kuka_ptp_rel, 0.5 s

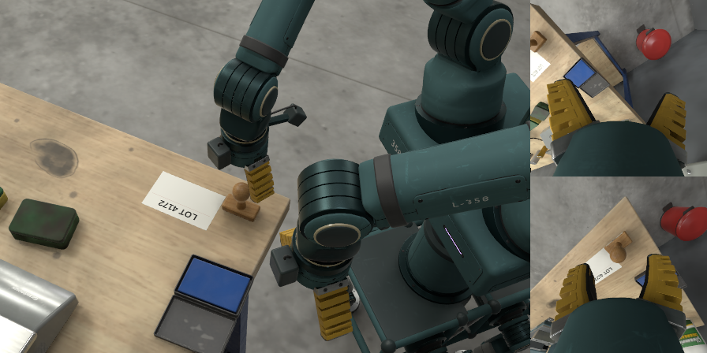R joints -11 31 7 108 -30 52 23, 510 -80 116, 0 0 -100, -26 97 0, 66. L joints -8 18 2 102 -23 65 21, 512 174 220, 0 0 -100, 0 100 0, 87. Torso joints 108. Camera 705 431 912, -23 -51 -83, -93 36 4

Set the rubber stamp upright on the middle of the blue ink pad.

R: PTP_REL {A1 0.32, A2 2.00, A3 -0.92, A4 0.85, A5 -1.19, A6 -2.92, A7 0.71}
R: GRIP(65.0)
L: PTP_REL {A1 0.02, A2 0.06, A3 -0.01, A4 -0.06, A5 0.01, A6 0.01, A7 -0.03}
